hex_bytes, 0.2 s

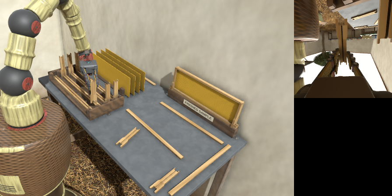R -220 676 1051, 32 14 -94, 95 0 32, 26. Base. Camera 895, 5 58 82, 100 -8 0

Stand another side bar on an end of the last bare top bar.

86A7987485D57407CBE3C800802805
